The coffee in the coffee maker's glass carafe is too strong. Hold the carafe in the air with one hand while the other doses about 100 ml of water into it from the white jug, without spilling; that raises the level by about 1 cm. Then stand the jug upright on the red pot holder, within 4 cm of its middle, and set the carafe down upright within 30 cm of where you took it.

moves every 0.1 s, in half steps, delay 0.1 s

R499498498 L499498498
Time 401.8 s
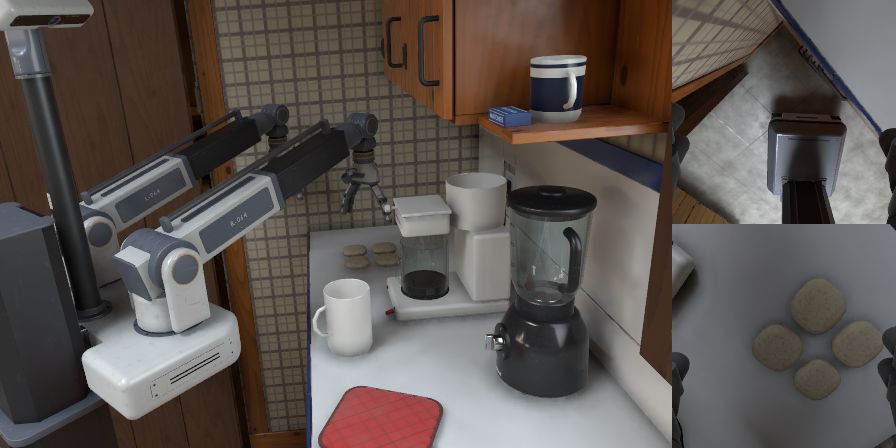C520 R513630625500600500427500568126t500425646i512574647m488574647e496574607 L450628684500600500574500433126t500575645i512426647m488426647e434572665

R497492499 L499492498
R497478499e500480500 L499478498e500480500
R497460499e500462500 L497460499e500464500
R499450498e500454500 L497450499e501454502
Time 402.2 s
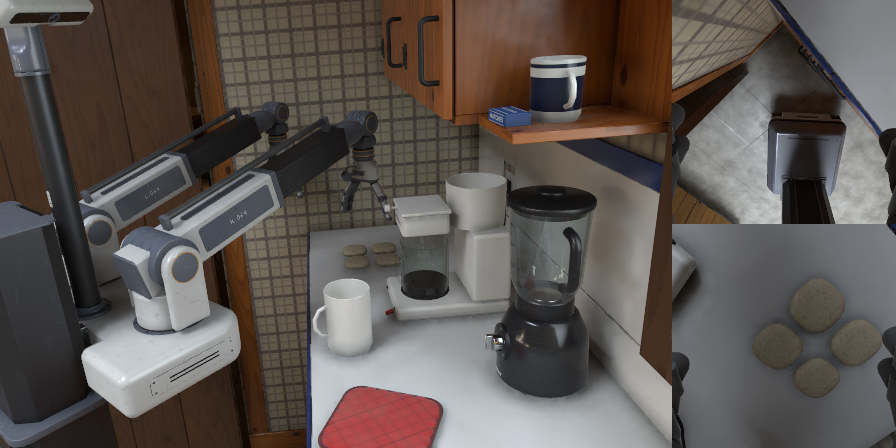C520 R513628625500600500427500568126t500425646i512574647m488574647e496573607 L450625684500600499574500433126t500575645i512426647m488426647e434571665

R499454498e500458500 L497454499e499456503
R499462498e500464500 L499462498e500464500
R499478498e500480500 L499480498e500480500
hold
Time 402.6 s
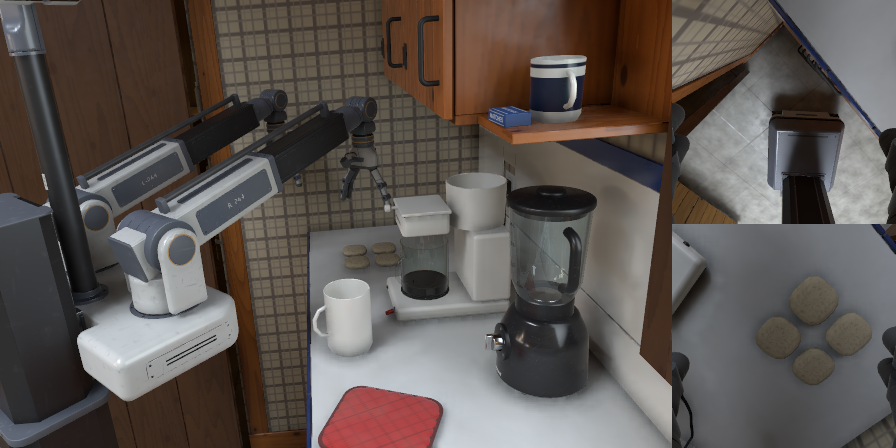C520 R513619625500600500427500568126t500425646i512574647m488574647e496564607 L450617684500600500574500433126t500575645i512426647m488426647e434562665

hold
hold
hold
R493498485 L506500484504502494500
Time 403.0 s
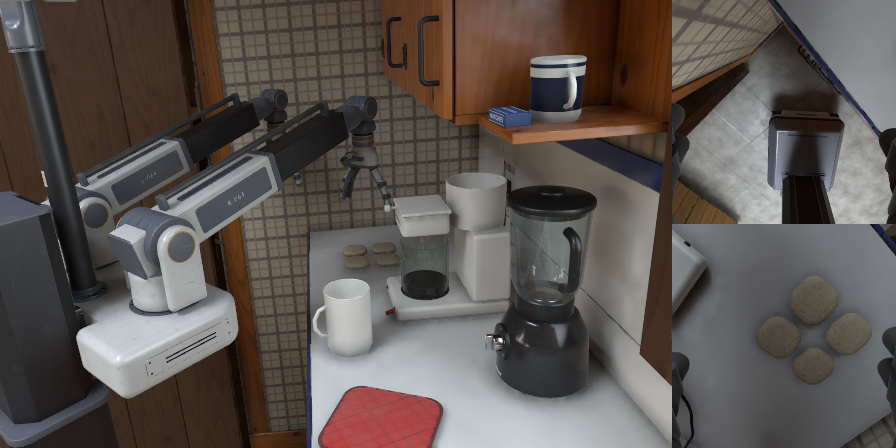C520 R513619625500600500427500568126t500425646i512574647m488574647e496563607 L450617684500600499574500433126t500575645i512426647m488426647e434561665

R489502472501502497500 L515506471507504486500
R484504457503502497500 L524514452512508477500
R479506446503502497500 L532522439514510469500
R478508437505502496500 L536526431515510467500
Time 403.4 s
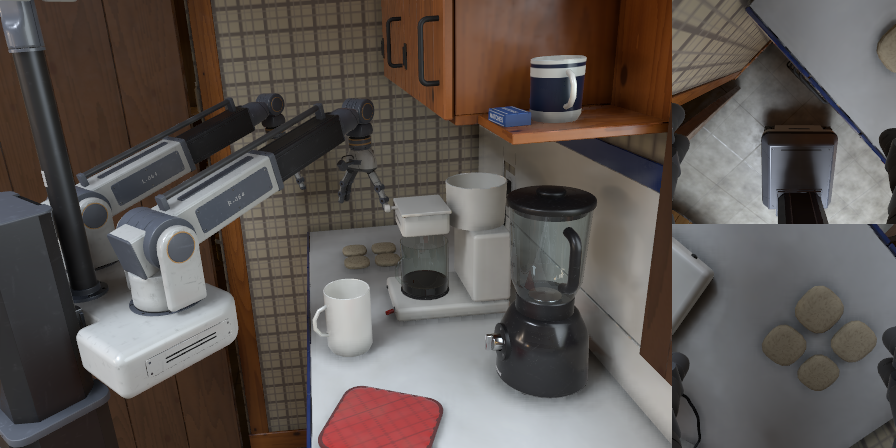C520 R511620619501600501427500569126t500425646i512574647m488574647e494564602 L454620677512599505571495430126t500575645i512426647m488426647e431563658

R478508433506504493500 L538526430515510467500
R477508431506504493500 L540526429515512465500
R476508429506502495500 L539528427515512465500
R477510427506502495500 L541528426515512465500
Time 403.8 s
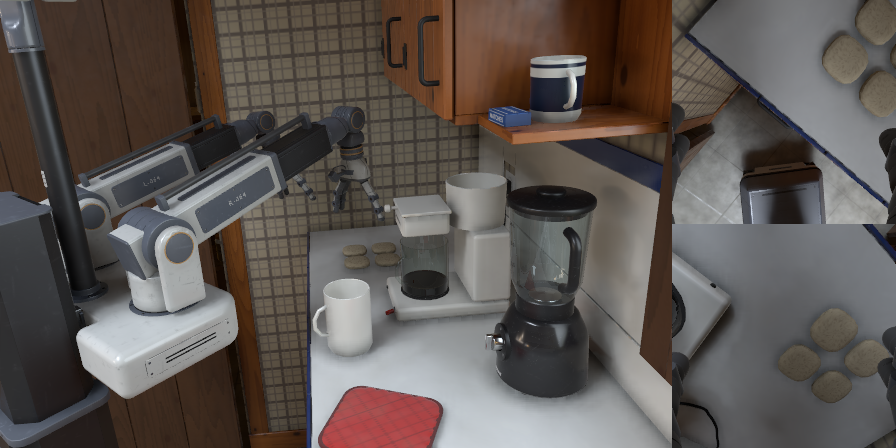C520 R506622606506600505429501570126t500425646i512574647m488574647e486567588 L463626663536592514563487423126t500575645i512426647m488426647e424572640

R478510424505502496500 L544528427515512465500
R479510421503504497500 L547528426512514464500
R481510421501504497500 L551528424513516466500
R486510421497504499500 L555526422513518466500
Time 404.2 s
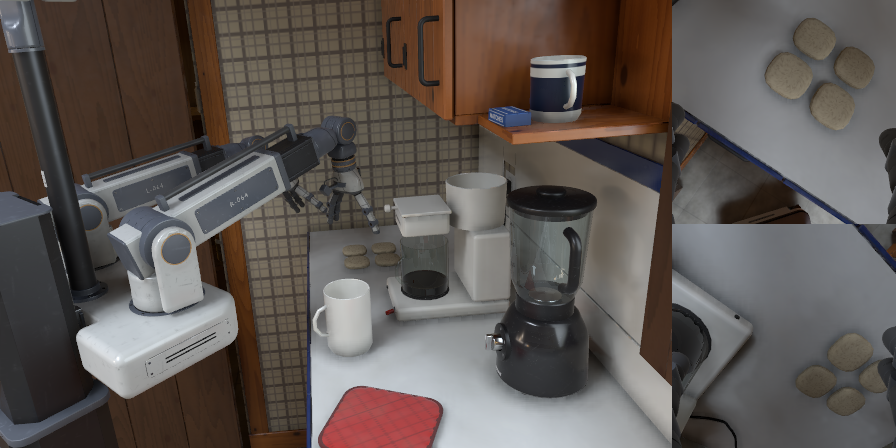C520 R502625590509599508430500572126t500425646i512574647m488574647e479570571 L474632648559579518551480417126t500575645i512426647m488426647e418584623

R488508422494504501500 L557524423511520466500
R492506425493504503500 L557524423512520468500
R494504426491504504500 L558522421512520468500
R497504427489504505500 L558520416512520468500
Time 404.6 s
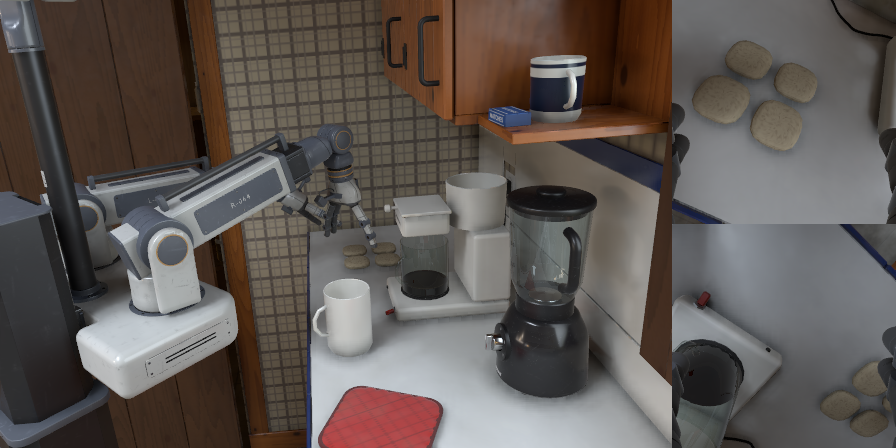C520 R500627574508600505432502574126t500425646i512574647m488574647e475572559 L486637632577561515535479409126t500575645i512426647m488426647e417596611

R496502425488502508500 L557518417514518467500
R500500423488502508500 L551516419516514468500
R502498422486502508500 L542518424518506472500
R502496427486500508500 L529526434517496479500
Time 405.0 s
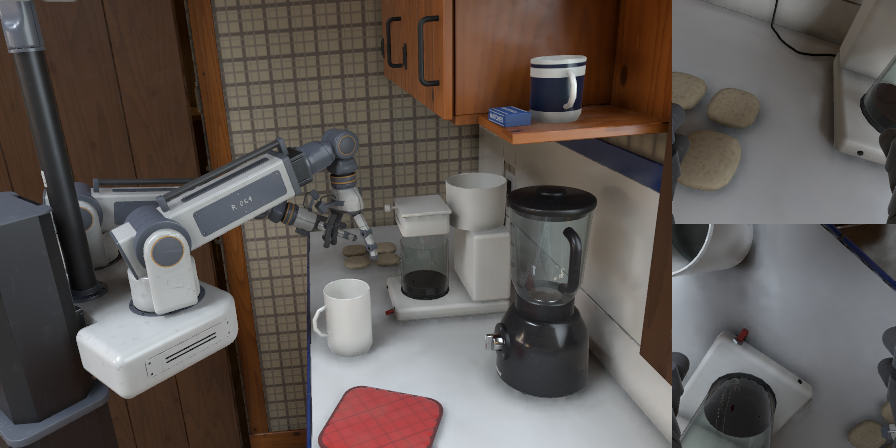C520 R500628558503600497433504575126t500425646i512574647m488574647e477573549 L498641615590541511520483404126t500575645i512426647m488426647e420609600

R501496431487500510500 L520530438517488484500
R501500429487498510500 L518518428518486483500
R501504425488498512500 L516506416520484482500
R499506435492498510500 L514500421519482485500
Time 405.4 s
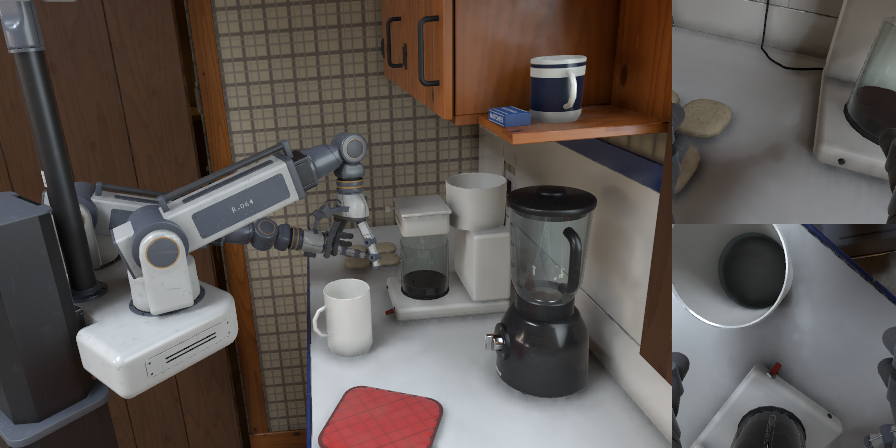C520 R500628543495599488432506574126t500425646i512574647m488574647e480573542 L503646601593527523526493404126t500575645i512426647m488426647e422620584

R498510448494500511500 L509504432515480493500
R494514459496502511500 L503518439509480505500
R495516465498502510500 L498534442504478514500
R495514474500500509500 L497534451499482516500
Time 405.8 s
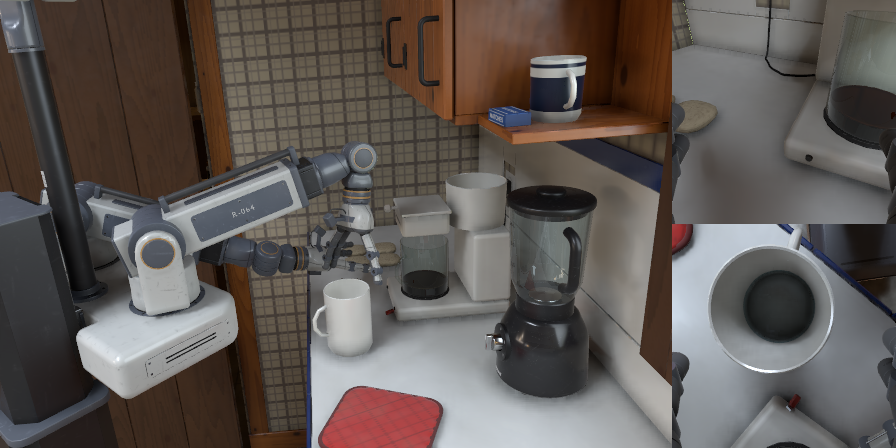C520 R499631532487598485432503574126t500425646i512574647m488574647e484576535 L504649587589523539540501408126t500575645i512426647m488426647e426625566

R494510483501500506500 L499524463497488512500
R497504493 L499510483
R497500497 L498500495
hold
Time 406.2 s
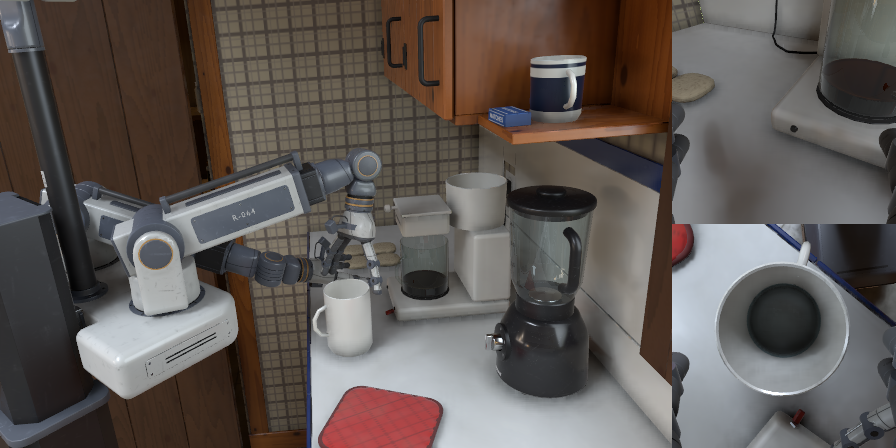C520 R499633529484598485432500574126t500425646i512574647m488574647e485578531 L504654581584530545546503411126t500575645i512426647m488426647e429626555

hold
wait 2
R498496501 L498496501
R496494502 L498494501
hold
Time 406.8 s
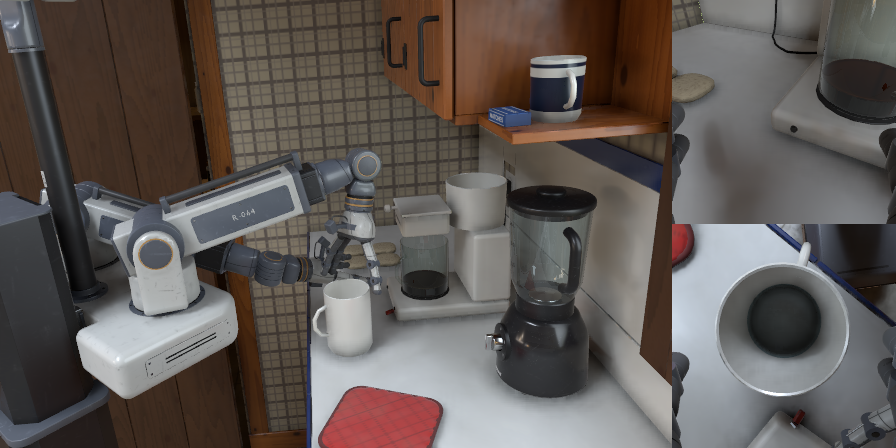C520 R499633529484598485432500574126t500425646i512574647m488574647e485578531 L504653581584530545546503411126t500575645i512426647m488426647e429626556

hold
L498498501
hold
R497508497497502503500
R492526493493502508500
R491542489488500512500
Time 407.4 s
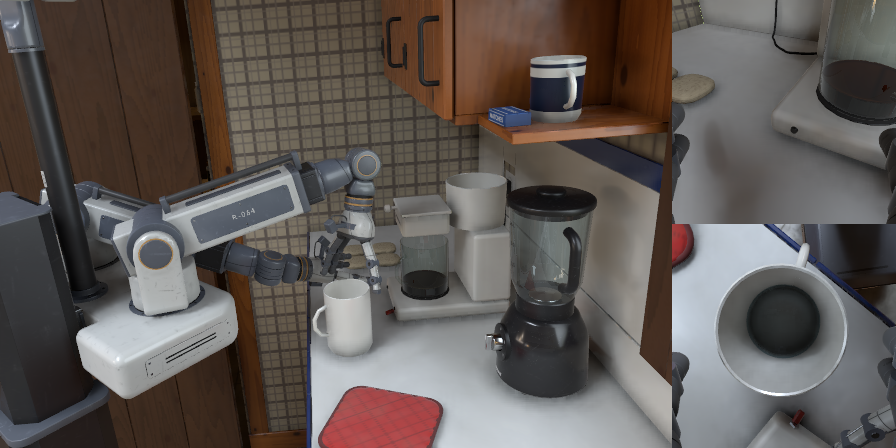C520 R498633529483597485433500574126t500425646i512574647m488574647e485578532 L504653581584530545546503411126t500575645i512426647m488426647e429626556

R487554486485500516500
R487552486487500515500
R489540490490500511500
R493522494
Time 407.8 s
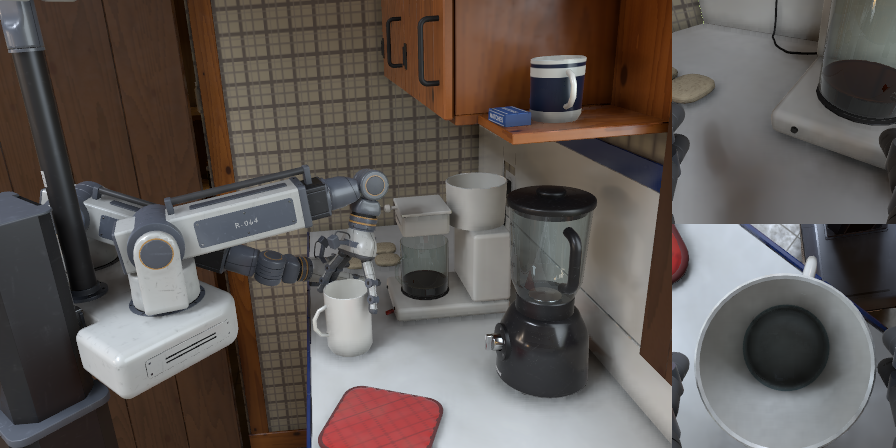C520 R496644526473593476433500574126t500425646i512574647m488574647e489588533 L504653581584530545546503411126t500575645i512426647m488426647e429626556

R496508500
hold
hold
hold
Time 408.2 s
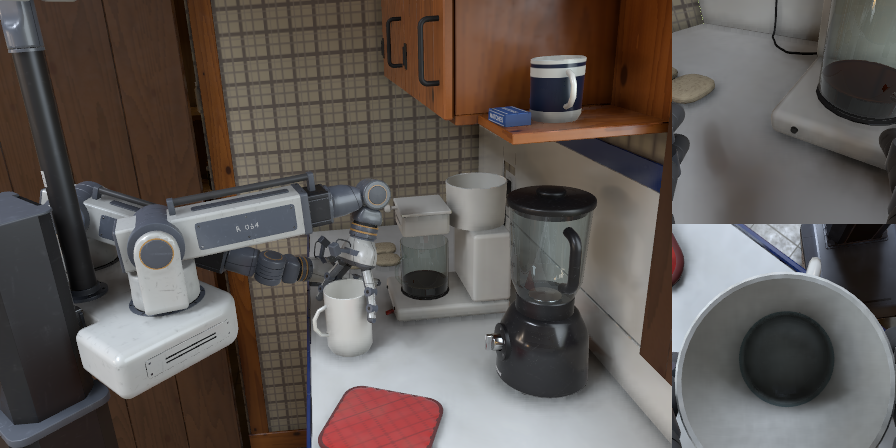C520 R495647525471592474433500574126t500425646i512574647m488574647e489591534 L504653581584530545546503411126t500575645i512426647m488426647e429626556

Rt500508500i500492500m500492500
Rt500512500i500488500m500488500
Rt500511500i500489500m500489500
Rt500508499i500490499m500490499
Rt500507500i500489500m500489500
Rt500506500i500489500m500489500
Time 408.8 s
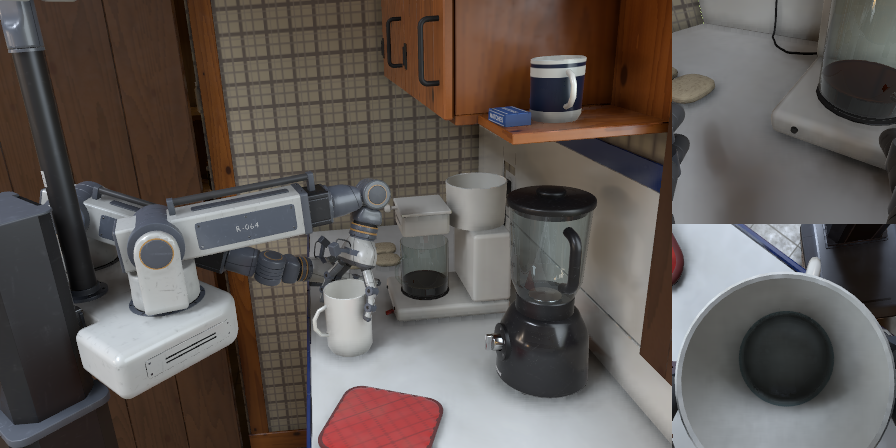C520 R495647525471592474433500574104t500438646i512560647m488560647e489591534 L504653581584530545546503411126t500575645i512426647m488426647e429626556

Rt500506500i500488500m500501500
Rt500500501i500498500m500497500
Rt500512502i500491501m500488501
Rt500523501i500482500m500478500
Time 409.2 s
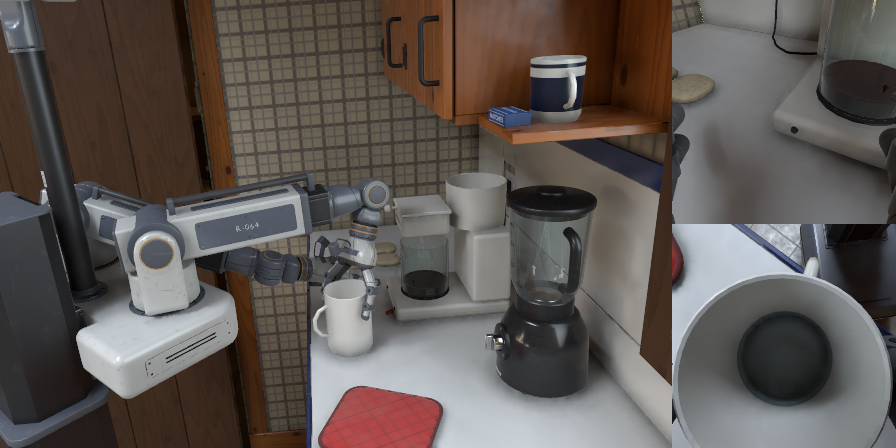C520 R495647525471592474433500574096t500442646i512553647m488556647e489591534 L504653581584530545546503411126t500575645i512426647m488426647e429626556

R499496498500502500500t500527500i500478500m500477500
R501492497501506497500t500529498i500475498m500473498 L499498498
R503484497502512495500t500529498i500475498 L502496495
R505472496505522491500 L503494492499502498500
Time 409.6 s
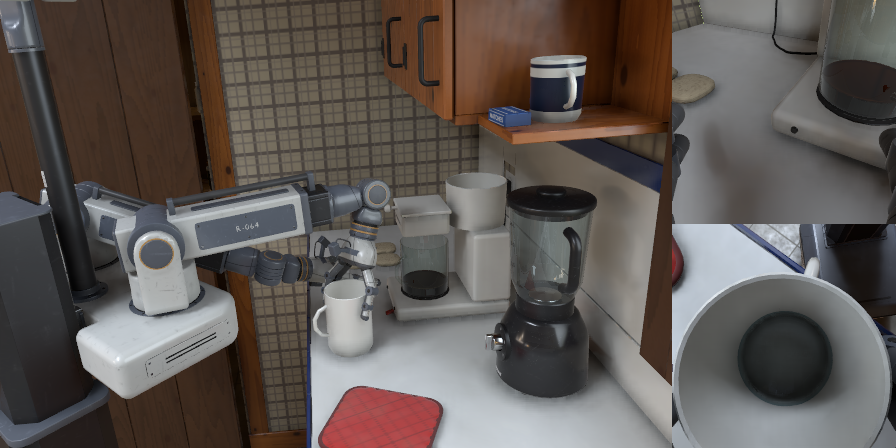C520 R495647525471592475434500575092t500444646i512552647m488554647e489591534 L504653581584530545546503411126t500575645i512426647m488426647e429626556

R508468494507532490500 L504494489
R512464492507540490500 L504496485499504498500
R516468491505546491500 L505494482
R517476490503548492500 L505494482500504500500
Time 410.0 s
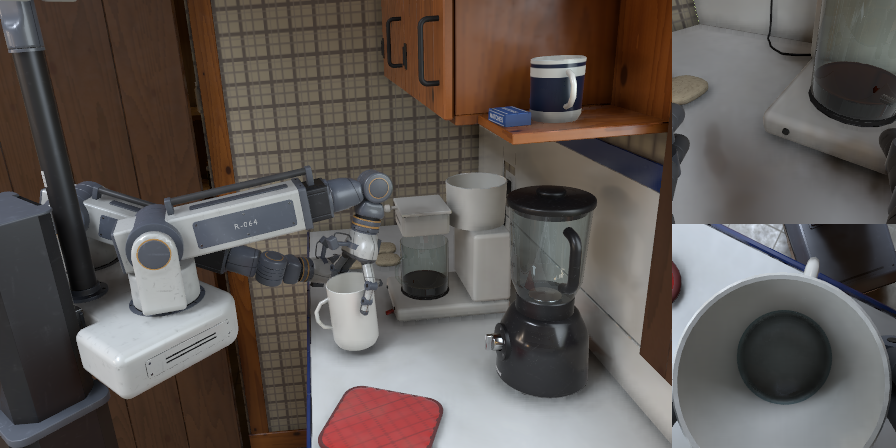C520 R497642524473595484452501588092t500443646i512551647m488553647e490586528 L506652579585529543545502411126t500575645i512426647m488426647e430626554

R519484489502550495500 L508494483500504500500
R520488491503550497500 L508494483499504498500
R521492488502550499500 L508494483499504498500
R523496487500550500500 L506494484
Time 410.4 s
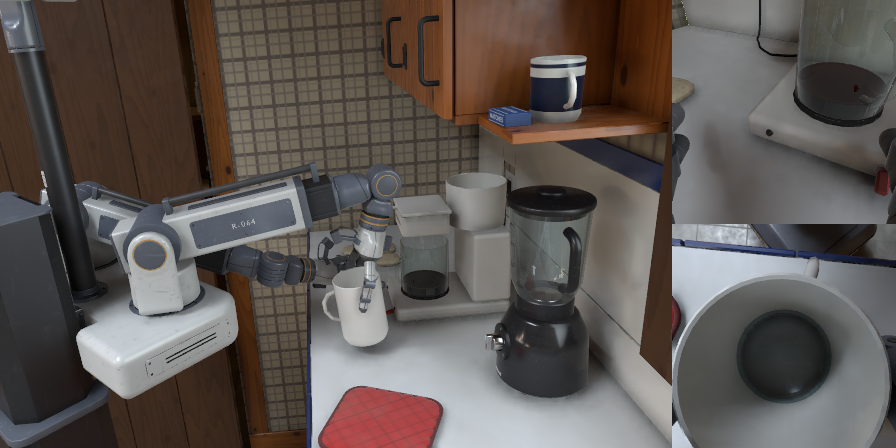C520 R502639522473596496486500599092t500443646i512551647m488553647e494583521 L507652575586529541542502409126t500575645i512426647m488426647e431625553

R523498487499550503500 L509494485499502498500
R523498487500548504500 L509494485501504497500
R524498485502548505500 L510494484
R524498485502548505500 L510494484
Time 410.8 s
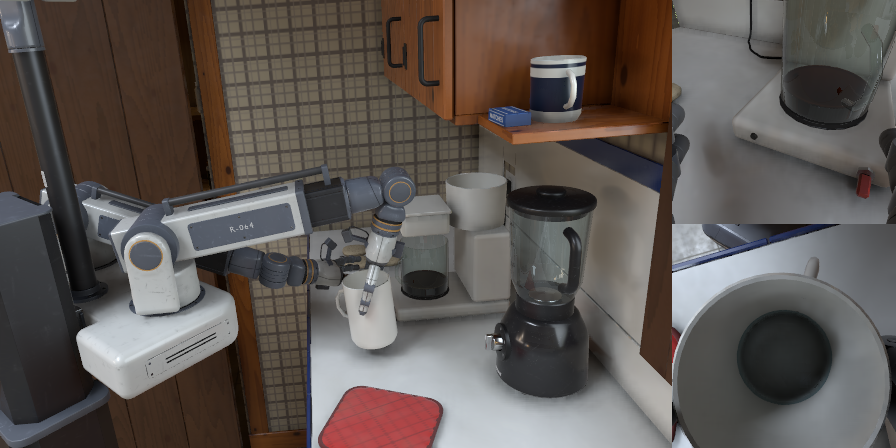C520 R507639520471595506522500598092t500443646i512551647m488553647e500583515 L510651572588528539540502409126t500575645i512426647m488426647e432625551

R524496485502550505500 L511494486499502498500
R524494485502550505500 L512494488
R524492485504550505500 L514494487
R523490483504548505500 L513494485499502498500
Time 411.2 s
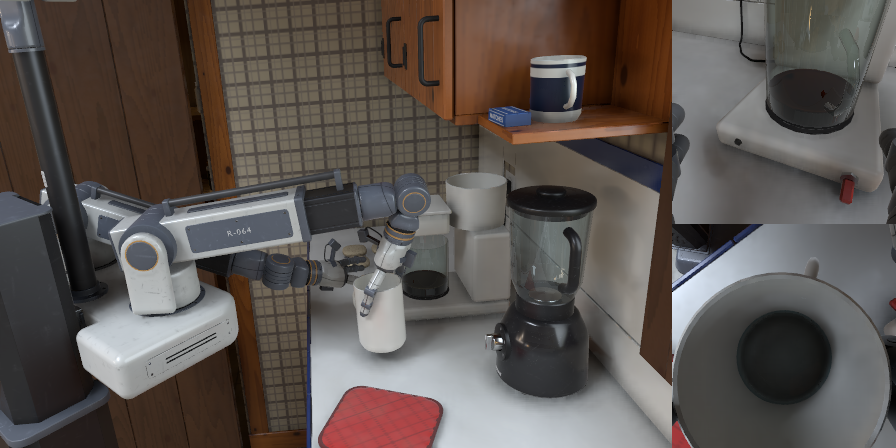C520 R512639517471594518555500584092t500443646i512551647m488553647e505584506 L513650568588527538539501408126t500575645i512426647m488426647e435625549

R521486484503548503500 L513494485
R522484486503550501500 L513492485
R520484486503550501500 L514492483499500498500
R519486485503550501500 L512492483499502498500
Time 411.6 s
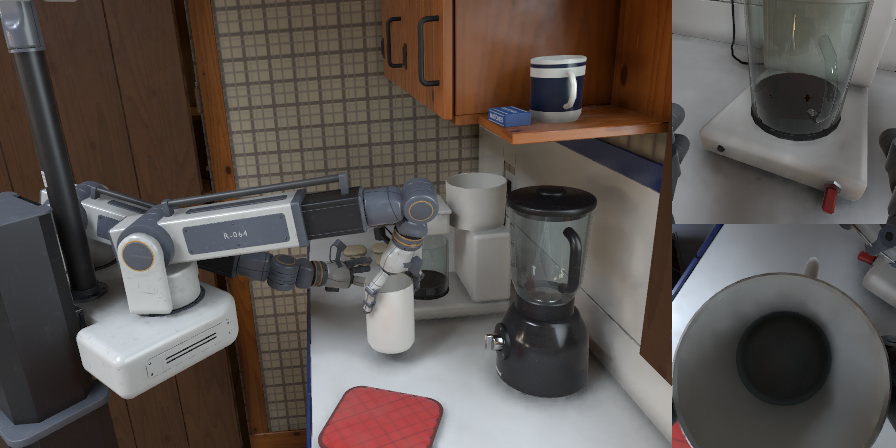C520 R518638514477593530581500559092t500443646i512551647m488553647e507584498 L516650565589527537538501408126t500575645i512426647m488426647e438625547

R518486487502546499500 L511494486
R517488488500538500500 L509494487499502498500
R512490492500528500500 L507494490
R506494495500518500500 L504496494
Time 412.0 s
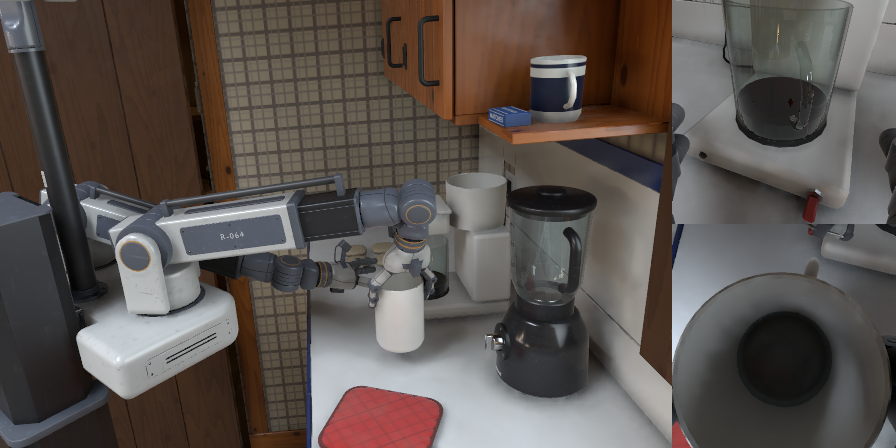C520 R522636511488592537595500530092t500443646i512551647m488553647e505582492 L519649562590526536537500407126t500575645i512426647m488426647e440625544

R503494497500510500500
R499494498500504500500
hold
hold
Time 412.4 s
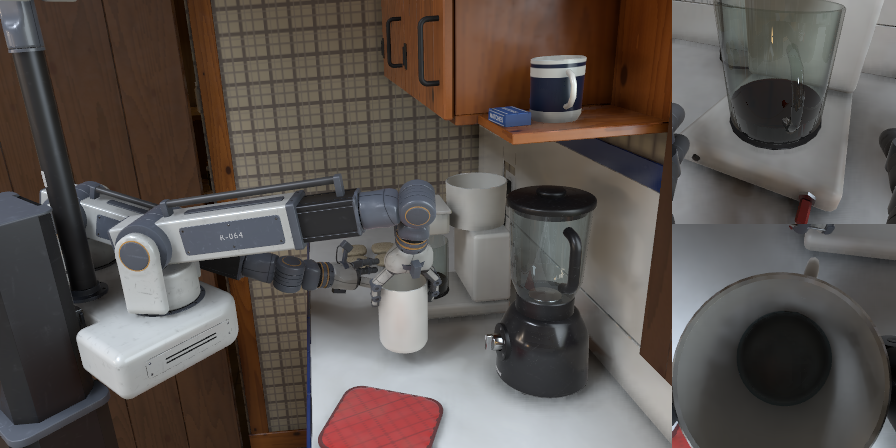C520 R524636510491592538598501521092t500443646i512551647m488553647e505582491 L520649561590526536537500407126t500575645i512426647m488426647e441625544

hold
hold
L496498500
hold
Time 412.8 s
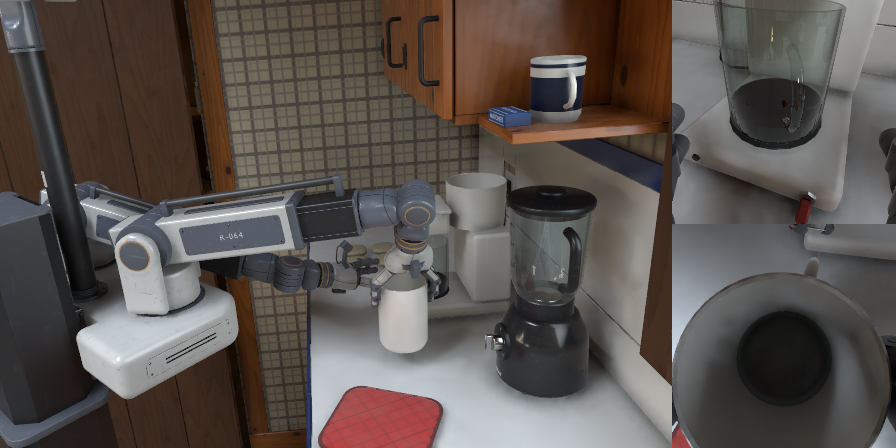C520 R524636510491592538598500521092t500443646i512551647m488553647e505582491 L520649561590526536537500407126t500575645i512426647m488426647e441625544

hold
hold
L514496502501494497500
L531496506503488492500
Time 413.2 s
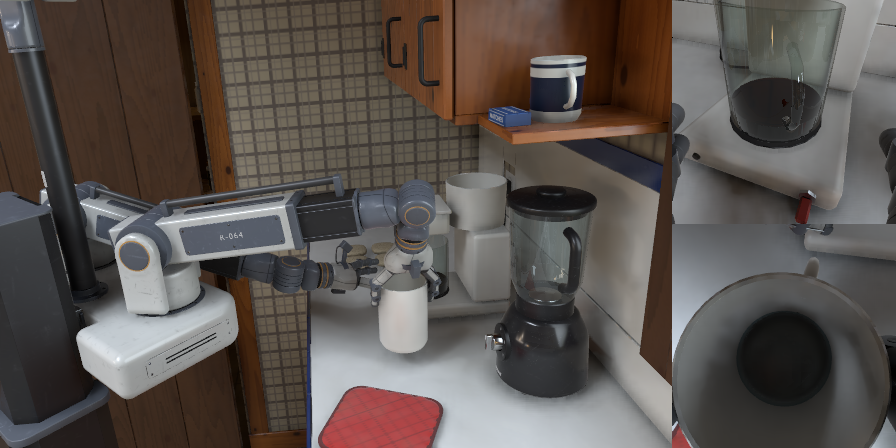C520 R524636510491592538598500521092t500443646i512551647m488553647e505582491 L519649561590526536537500407126t500575645i512426647m488426647e441625544

L550496512505482487500
L559496523507478486500
L562494533509480485500
L556496536509486485500
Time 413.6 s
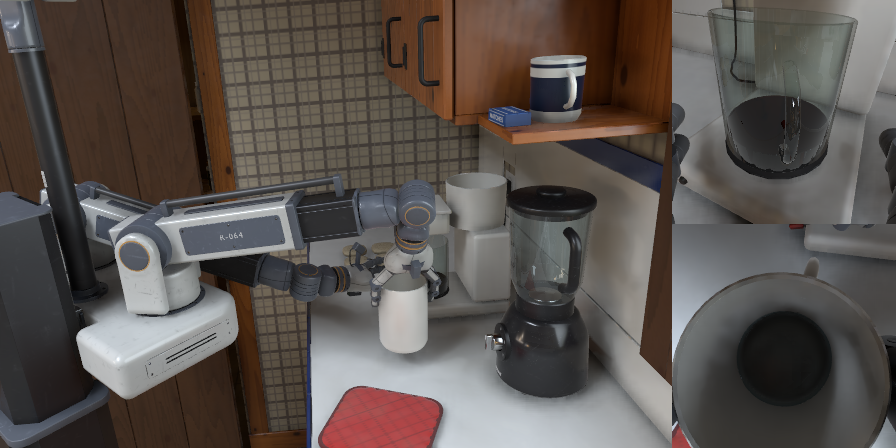C520 R524636510491592538598500521092t500443646i512551647m488553647e505582491 L529649564586518547548500412126t500575645i512426647m488426647e452629540

L545498530507492486500
L532498523507496490500
L521498517504498494500
L512498512502500495500
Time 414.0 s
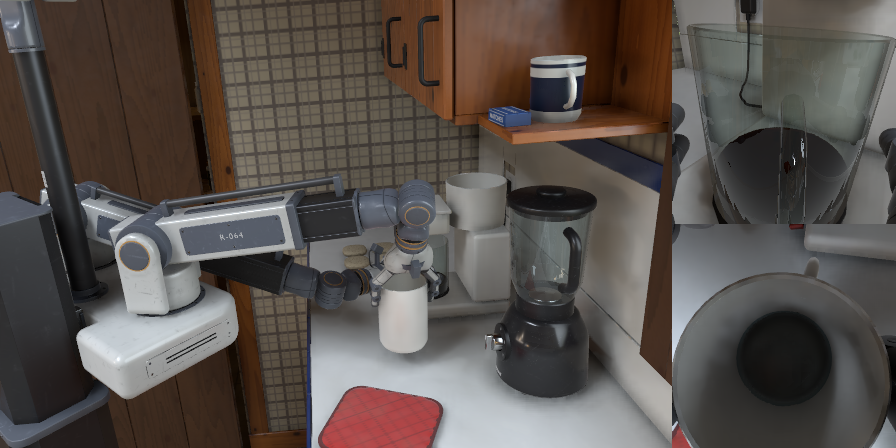C520 R524636510491592538598500521092t500443646i512551647m488553647e505582491 L539648570584508554554500416126t500575645i512426647m488426647e464635541

L505496506
hold
L498496501
hold
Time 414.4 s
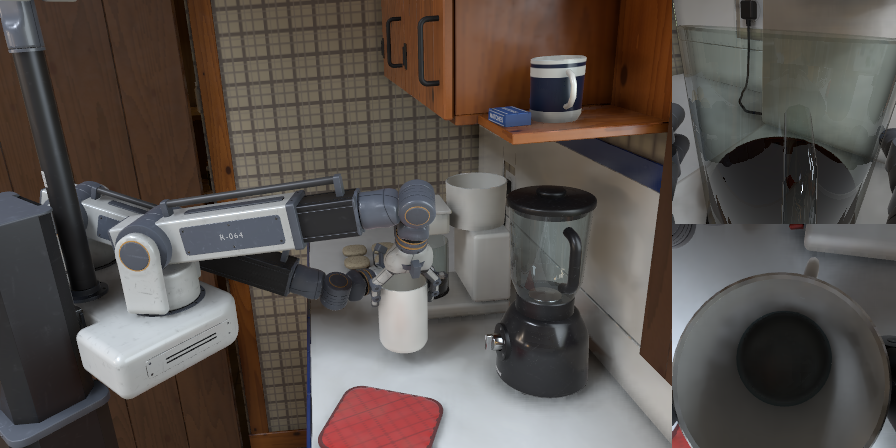C520 R524636510491592538598500521092t500443646i512551647m488553647e505582491 L541648572584505554554499416126t500575645i512426647m488426647e466636542

Lt500496500i500504500m500504500
Lt500488500i500512500m500512500
Lt500488500i500512500m500512500
Lt500490500i500511500m500511500
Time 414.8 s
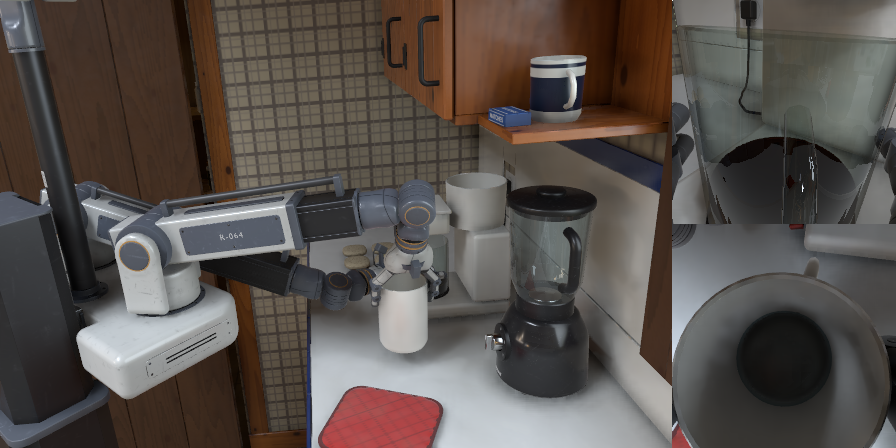C520 R524636510491592538598500521092t500443646i512551647m488553647e505582491 L541648572584505554554500416121t500570646i512432647m488432647e466636542

Lt500502500i500511499m500511499
Lt500498502i500503501m500503501
Lt500484504i500509502m500509502
Lt500469504i500516503m500516503
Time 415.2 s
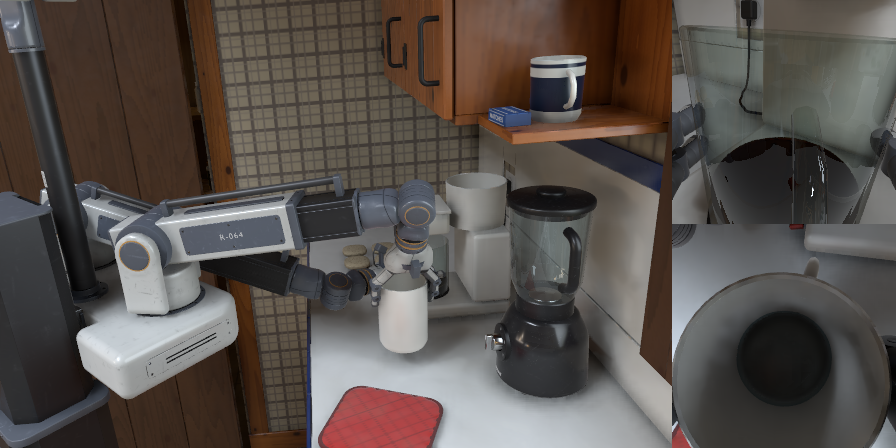C520 R524636510491592538598500521092t500443646i512551647m488553647e505582491 L541648572584505554554499416111t500568645i512441646m488441646e466636542

Lt500469502i500520502m500520502
R495492504 L494494505t500468500i500525501m500525501
R493488510499502498500 L490490507t500470500i500526501m500526501
R490482516 L487486510
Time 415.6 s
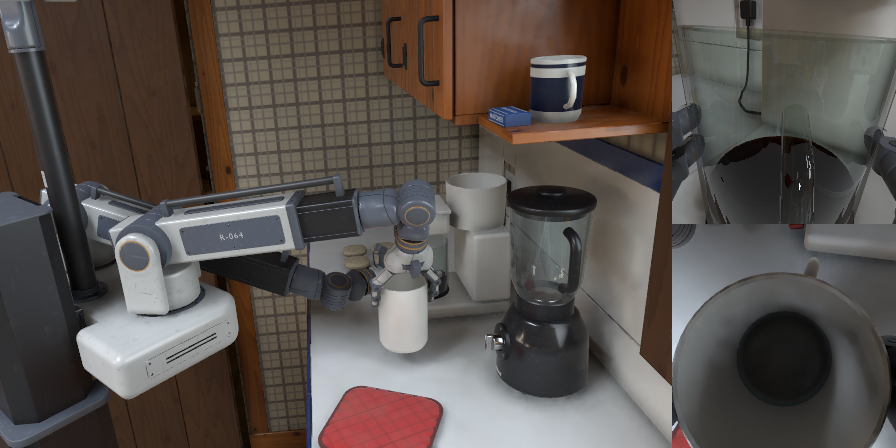C520 R524636510491592538598500521092t500443646i512551647m488553647e505582491 L541648572584505554554500416107t500563647i512439647m488439647e466636542

R486478522499502498500 L483480512500498500500
R478468534499502498500 L472478520
R471456546498504496500 L459476525
R464442561498506496500 L448482535
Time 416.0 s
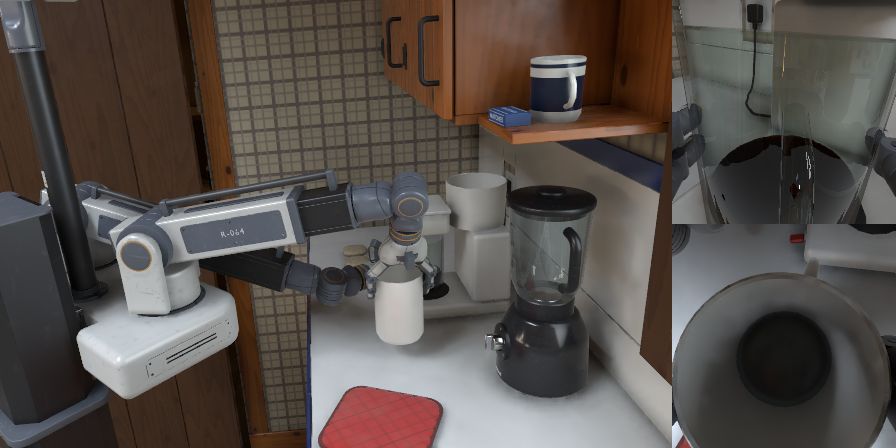C520 R522633515493592538598499520092t500443646i512551647m488553647e501579496 L538646574584506554555500416107t500563646i512439647m488439647e463634544

R461434568499506498500 L442488537502498499500
R458430572499506498500 L439494539
R458430572499508498500 L440496541
R457432575500508500500 L440496543
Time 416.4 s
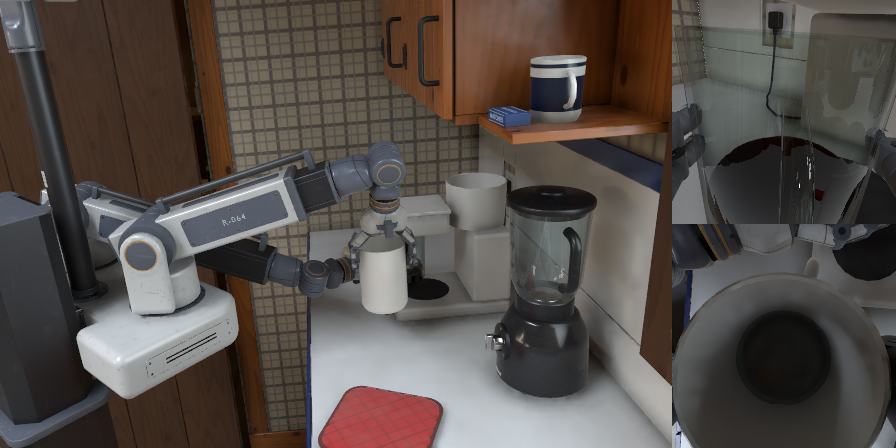C520 R514621529496593537599498515092t500443646i512551647m488553647e492570507 L527644582583505555555500417107t500563646i512439647m488439647e452632551

R459436578500508500500 L441492545
R461440582500508500500 L445486547
R460442585502508499500 L446478551
R461446588503510497500 L451472556
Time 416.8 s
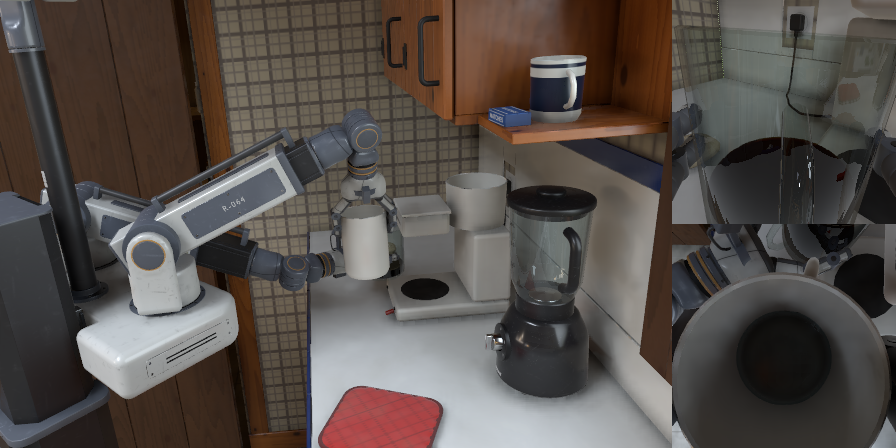C520 R507608545499593536600498509092t500443646i512551647m488553647e484561520 L515643591583505555555500417107t500563646i512439647m488439647e441630558

R465450591502510495500 L455466560499502498500
R471456595500510491500 L457462566
R476462597499512489500 L459462569500502500500
R480470601500512485500 L464464571500504500500
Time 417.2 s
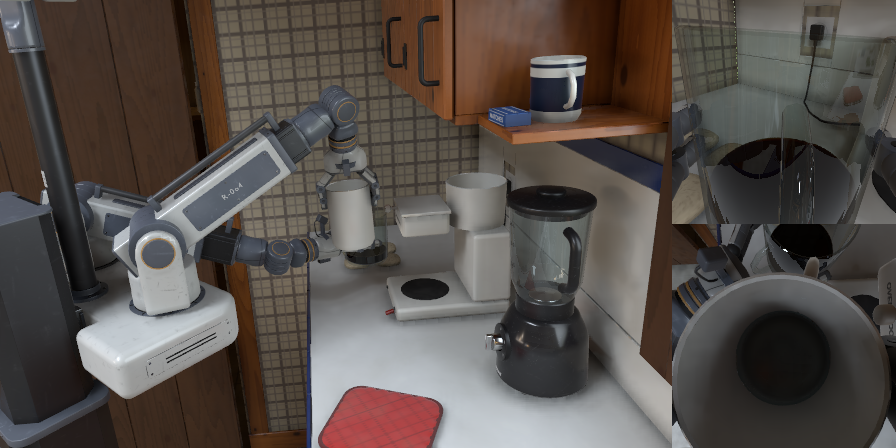C520 R500599564505593536600494502092t500443646i512551647m488553647e476553535 L506637604584505554554499416107t500563646i512439647m488439647e431625569

R488476602498512481500 L468468574
R497482605496512477500 L469476576502504499500
R504488604495512476500 L472484574502504499500
R512494602492512473500 L475496571500504500500
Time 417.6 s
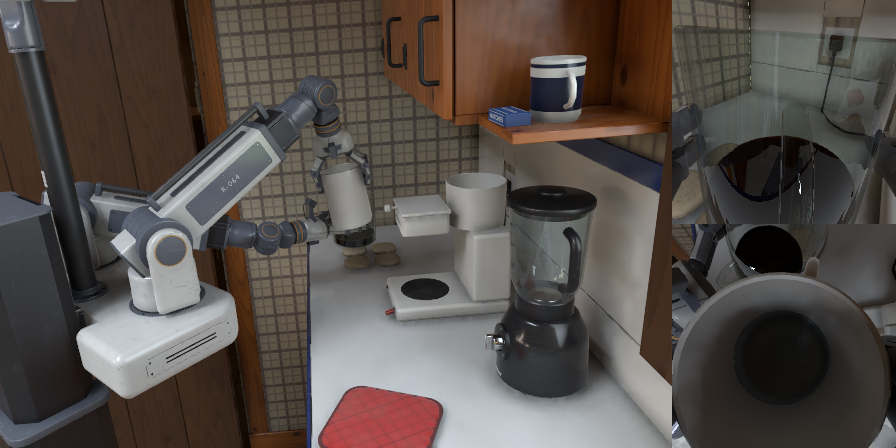C520 R499595585520593532598481493092t500443646i512551647m488553647e469550553 L500631619585505552552500414107t500563646i512439647m488439647e424620582

R520500601491512471500 L480504566499504498500
R526506596488512470500 L483512558500506500500
R530510590488512468500 L487516548500506500500
R533516582485512467500 L489518534500506500500
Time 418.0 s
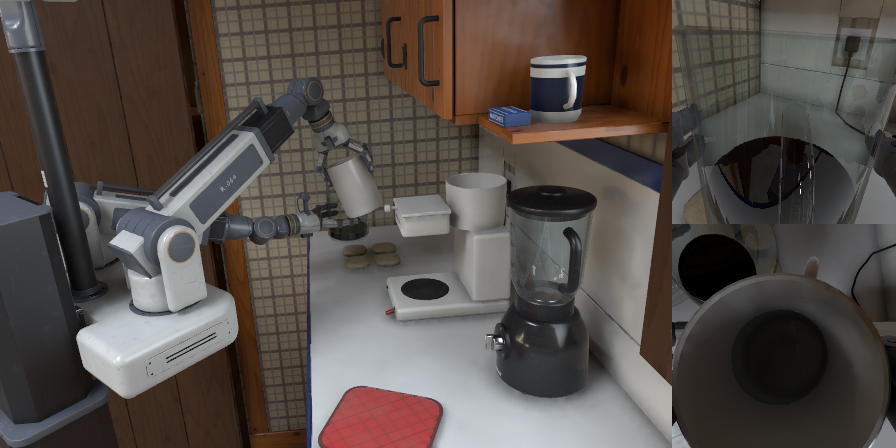C520 R504596606540589523592462487092t500443646i512551647m488553647e464552575 L496633633587505548548500412107t500563646i512439647m488439647e420621594

R534520575485510467500 L493516523
R534520564487508471500 L497510512502504499500
R530518552488506475500 L500506504502504499500
R523514536491506480500 L499500498500504500500
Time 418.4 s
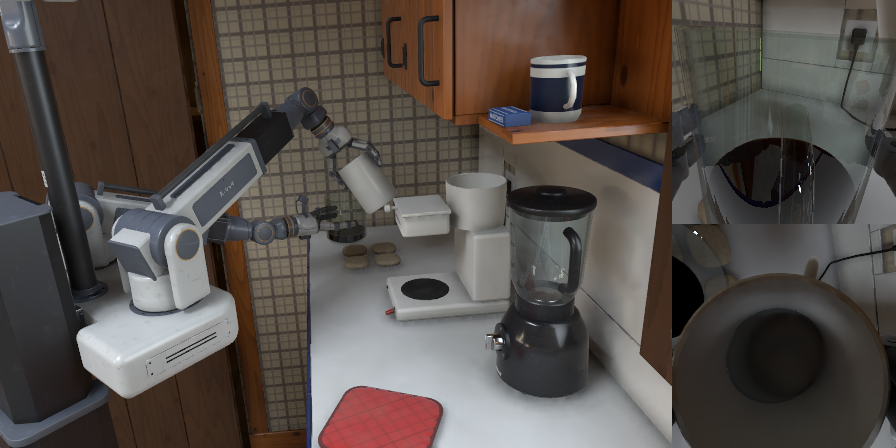C520 R512600622560579510580442486092t500443646i512551647m488553647e462559596 L495637639589505545545500411107t500563646i512439647m488439647e419624600

R513510523493504485500 L500496496
R508504512496502491500 L500494496500502500500
R503502507498500495500
R502498504498500496500 L498496496
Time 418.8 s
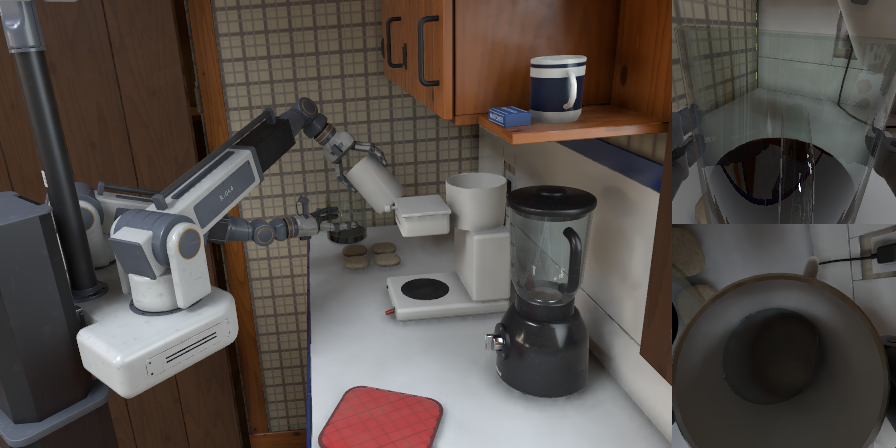C520 R516604628568573504573433487092t500442646i512550647m488553647e462565605 L495637638590506543543500410107t500563646i512439647m488439647e419625601

hold
R497494497499500498500
hold
hold
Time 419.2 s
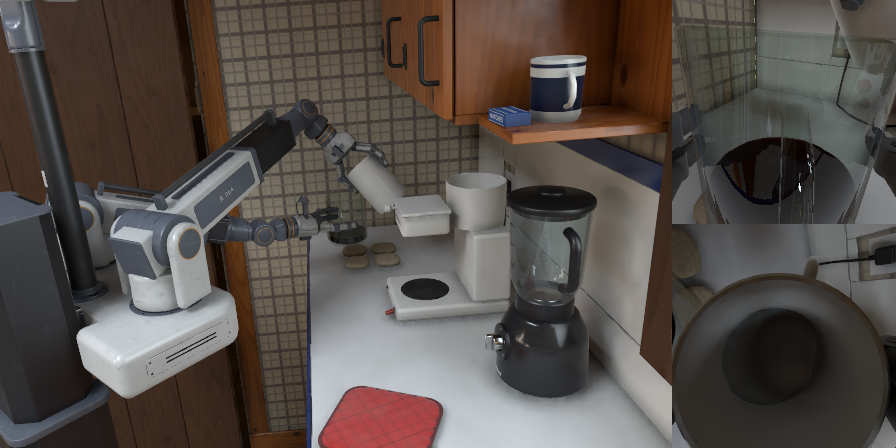C520 R517604629569572504572432487092t500442646i512550647m488553647e462566606 L495638638590506543543500410107t500563646i512439647m488439647e419625601

hold
L498494496
R498492495
hold
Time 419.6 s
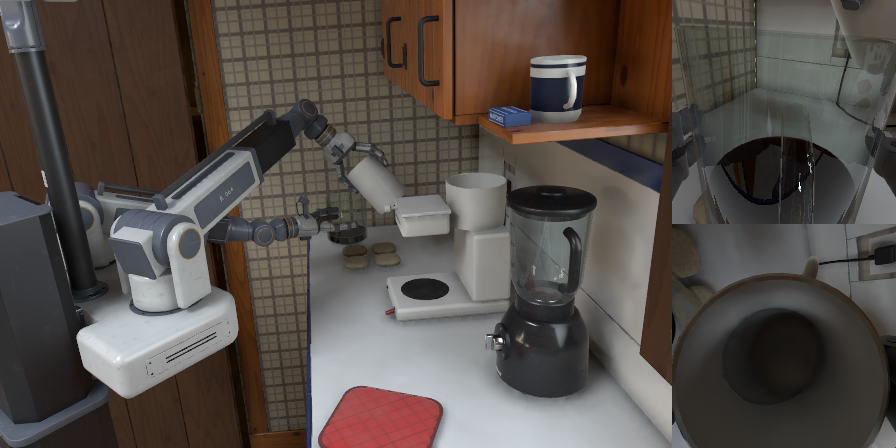C520 R517604629569572504572432487092t500442646i512550647m488553647e462566606 L495638638590506543543500410107t500563646i512439647m488439647e419625601

R497494497
hold
hold
R490490502493502490500
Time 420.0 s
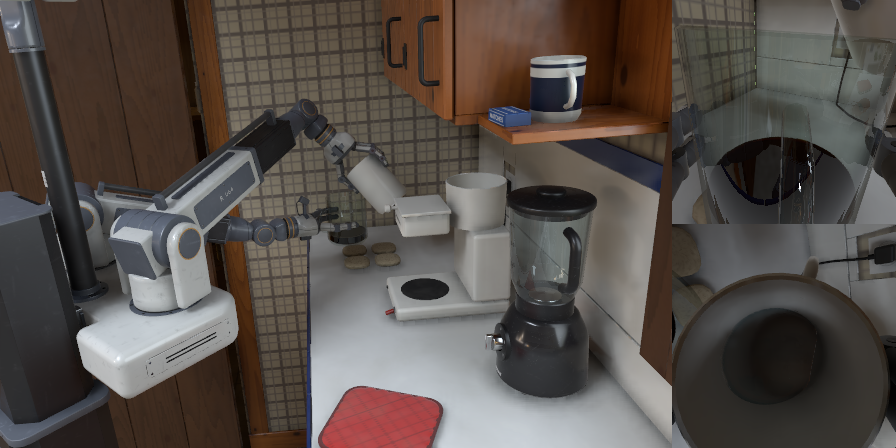C520 R517604629569572504572432487092t500442646i512550647m488553647e462566606 L495637638590506543543500410107t500563646i512439647m488439647e419625601

R483488506487502482500
R476488511484502474500
R475488512482502471500
R475490512481502467500
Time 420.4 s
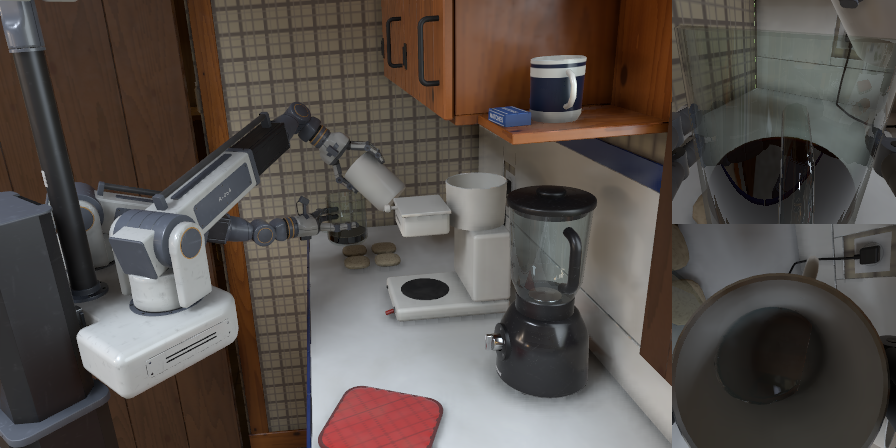C520 R514603630576565498564424491092t500442646i512550647m488553647e457568610 L495637638590506543543500410107t500563646i512439647m488439647e419625601

R476492509481500467500i500477499m500476499
R481494507481500467500
R485494505481500467500
R486494504481500467500
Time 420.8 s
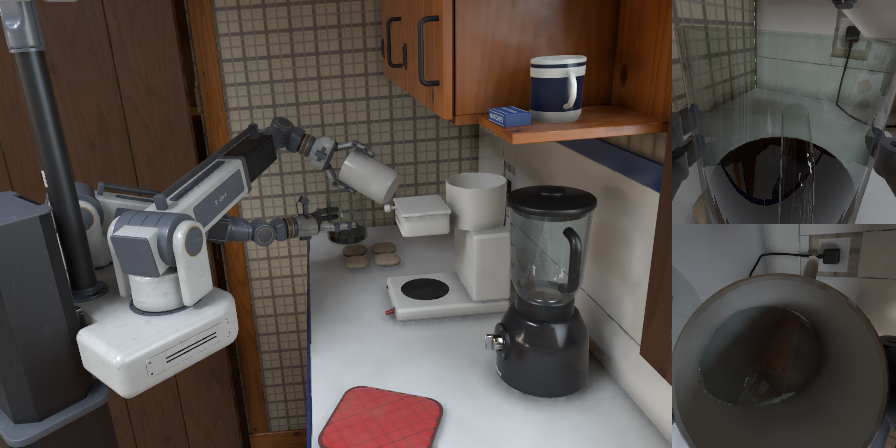C520 R511602632589545490546411502092t500442646i512550647m488552647e447577615 L495637638590506543543500410107t500563646i512439647m488439647e419625601

R486494504481500469500
R490494502488500479500t500533498i500474498m500473498
hold
hold
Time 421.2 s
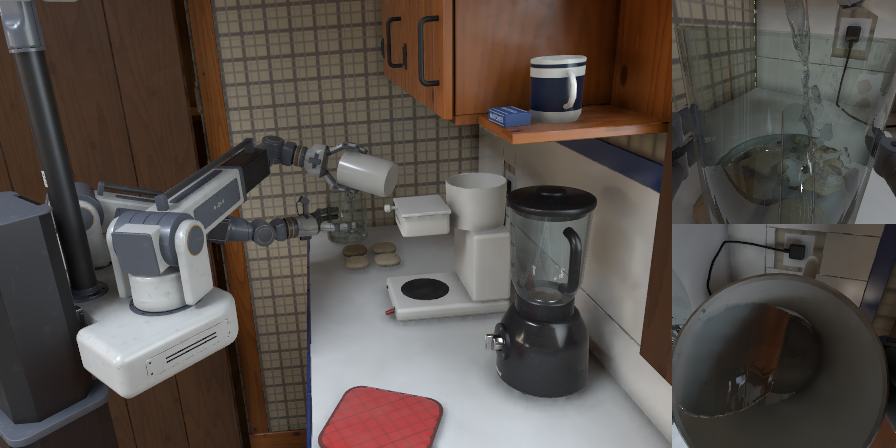C520 R509601633596526486528405514092t500442645i512550647m488552647e442587618 L495637638590506543543500410107t500563646i512439647m488439647e419625601

hold
hold
R498496496501500502500
R502496495508500512500
